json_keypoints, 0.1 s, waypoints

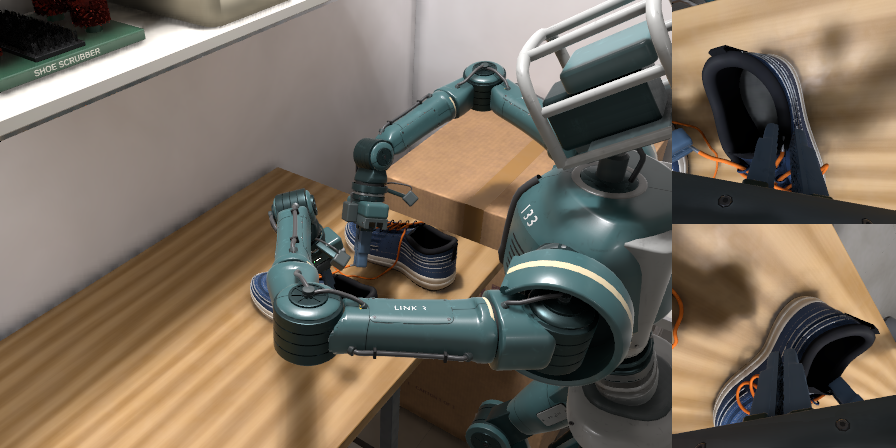R 437 -41 119, -6 45 -89, -67 64 37, 3. L 459 72 117, -14 -19 -97, 52 82 -23, 14. Base. Camera 24 884 919, 37 -73 -57, -90 -43 -3
{"right": {"points": [444.0, -95.3, 226.1, 444.4, -48.3, 115.1, 429.1, -33.6, 123.6]}, "left": {"points": [475.2, 94.1, 234.1, 467.4, 85.6, 113.5, 450.0, 58.0, 121.2]}, "base": [0.0, 0.0, 0.000]}

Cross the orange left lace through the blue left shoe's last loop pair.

{"right": {"points": [443.9, -95.7, 226.3, 443.5, -47.9, 115.7, 429.9, -34.7, 123.4]}, "left": {"points": [475.3, 93.9, 234.1, 467.5, 85.5, 113.5, 449.9, 58.0, 121.2]}, "base": [0.0, 0.0, 0.001]}
